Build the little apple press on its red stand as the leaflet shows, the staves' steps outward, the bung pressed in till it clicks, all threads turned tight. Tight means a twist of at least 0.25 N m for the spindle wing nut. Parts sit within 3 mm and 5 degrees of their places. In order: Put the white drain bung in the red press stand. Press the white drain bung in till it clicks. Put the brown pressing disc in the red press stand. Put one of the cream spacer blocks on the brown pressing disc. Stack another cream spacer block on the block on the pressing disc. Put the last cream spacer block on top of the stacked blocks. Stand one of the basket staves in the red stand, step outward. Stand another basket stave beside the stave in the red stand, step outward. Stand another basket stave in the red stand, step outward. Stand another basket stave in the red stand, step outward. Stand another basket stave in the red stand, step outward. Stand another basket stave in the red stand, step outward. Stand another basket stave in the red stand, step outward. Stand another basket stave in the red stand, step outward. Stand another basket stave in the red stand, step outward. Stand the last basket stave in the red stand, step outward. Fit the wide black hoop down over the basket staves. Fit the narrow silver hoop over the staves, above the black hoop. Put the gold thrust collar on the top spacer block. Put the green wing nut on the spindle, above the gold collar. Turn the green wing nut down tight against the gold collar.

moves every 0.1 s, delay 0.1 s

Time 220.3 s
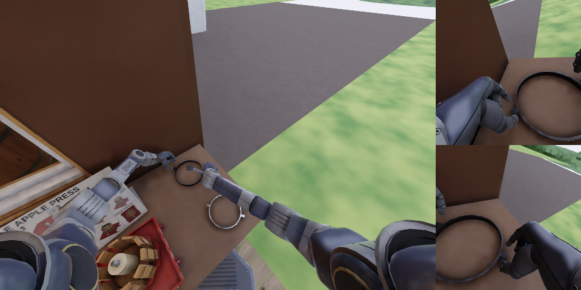C550 R480691357467594509526500597018t515524624i515570625m506544574r490540566l479539559e552627279 L432691370534594491474500403016t515475625i515431625m506457574r490460566l479461560e407610280

R501514500t500505500i500495500 L500514498500499501500t500494500i500505500
R502512500t500504500i500495500 L501512499t500495500i500505500
R501508499t500504500i500495500 L501508498t500495500i500505500
R501503499t499504500i500495500 Lt500495500i501505500
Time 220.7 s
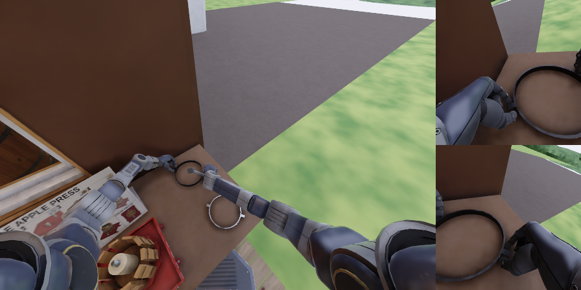C550 R480696357467594508525500597009t515530624i515564626m506544574r490540566l479539559e551626280 L432697369533594491476499403006t515467625i515436626m506457574r490460566l479461560e411612282

Rt500504500i501495500 L501500499t500494500i500501500
Rt500504500i501495500 Lt500494500
Rt500505500i500494500 L501498499t500494498i501507498
R501500499t500501499i500497499 Lt501483493i503520493m500500498r500500498l500500498
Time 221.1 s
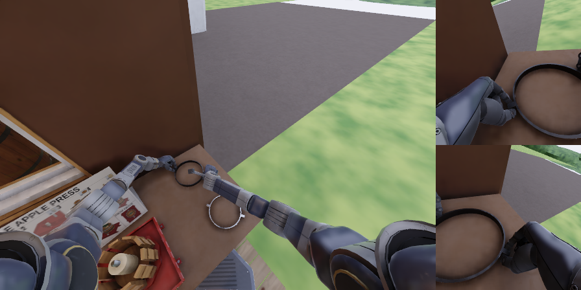C550 R480697357467594508525500597002t515534625i516559626m506544574r490540566l479539559e551626280 L432697369533594491475499403000t515462625i515438626m506457574r490460566l479461560e411612282

Rt501513495i502486494m500500498r500500498l500500499 Lt504473486i506531486m500500497r500500497
Rt503525489i505475488m500500497r500500497l500500497 Lt504468483i506533483m500500497l501500497
Rt504533484i506469483m500500497r500500497 Lm500500497r500500497
Rm500500497r500500497l501500497 Lm500500497r500500497l501499498
